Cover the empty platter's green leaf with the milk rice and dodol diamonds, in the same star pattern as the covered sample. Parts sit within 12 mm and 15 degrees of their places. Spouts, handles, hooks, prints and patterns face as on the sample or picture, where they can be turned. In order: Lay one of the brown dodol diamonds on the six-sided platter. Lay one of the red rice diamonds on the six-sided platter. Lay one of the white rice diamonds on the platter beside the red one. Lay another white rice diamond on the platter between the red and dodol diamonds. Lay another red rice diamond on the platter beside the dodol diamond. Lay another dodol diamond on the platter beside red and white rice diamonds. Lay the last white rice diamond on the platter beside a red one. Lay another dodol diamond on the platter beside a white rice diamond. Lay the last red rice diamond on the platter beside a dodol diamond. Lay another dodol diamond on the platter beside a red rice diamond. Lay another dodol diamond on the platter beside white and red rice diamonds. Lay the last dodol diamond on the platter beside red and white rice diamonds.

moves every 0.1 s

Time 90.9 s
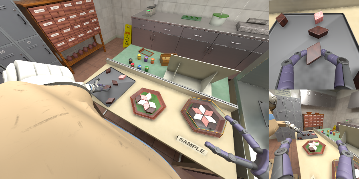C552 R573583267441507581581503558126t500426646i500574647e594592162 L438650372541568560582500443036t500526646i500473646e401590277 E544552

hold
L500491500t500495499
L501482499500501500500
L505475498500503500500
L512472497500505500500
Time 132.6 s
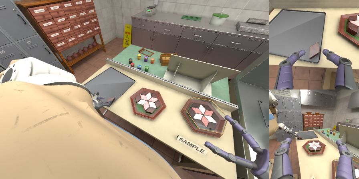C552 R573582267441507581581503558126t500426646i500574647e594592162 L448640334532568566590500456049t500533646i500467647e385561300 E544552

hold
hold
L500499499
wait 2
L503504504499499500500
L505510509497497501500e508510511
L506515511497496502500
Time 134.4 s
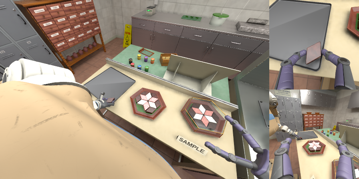C552 R573582267441507581581503558126t500426646i500574647e594592162 L451651339526572564593501462040t500528646i500472647e389569302 E544552

Lt500496500i500505500
Lt500499500i500501500
Lt500497499i500506498
Lt500496499i500508498
Lt500495499i500509498
hold
Lt500495499i500507499
hold
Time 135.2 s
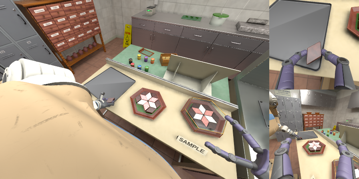C552 R573582267441507581581503558126t500426646i500574647e594592162 L451651339526572564593501462036t500527646i500474646e389569302 E544552

hold
L500491499
L500483498
L503476497500503500500
L508472497501507499500
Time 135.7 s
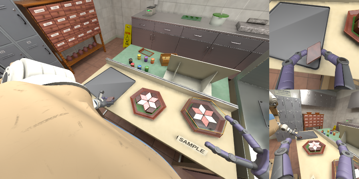C552 R573582267441507581581503559126t500426646i500574647e594592162 L452645338527573563592500460036t500527646i500474647e388565304 E544552

L514478495501512499500
L519487492500515500500
L522493491500517500500
L522496491500518500500
L522498491500518500500
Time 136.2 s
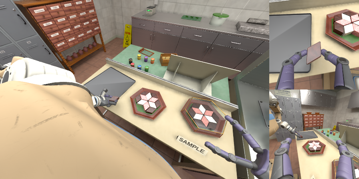C552 R573582267441507581581503558126t500426646i500574647e594592162 L463638335544572554577501436036t500527646i500474647e389558314 E544552

L522498491500518499500
L522499491500518499500
L522499491500518500500
L522499491500518500500
L522499491500519500500
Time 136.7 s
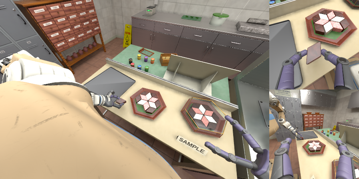C552 R573582267442507581581503558126t500426646i500574647e594592162 L475638330559572536552501414036t500527646i500474647e393554322 E544552

L522499491500518500500
L522499492499518500500
L522499492499518500500
L523499491500519500500
L523499491500519499500
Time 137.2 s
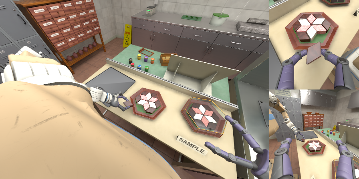C552 R573582267442507581581503558126t500426646i500574647e594592162 L488639325568572514520501402036t500527646i500474647e397554326 E544552

L522499492499518500500
L522499492499517500500
L523499492500518500500
L523499491500519500500
L522499491500518500500
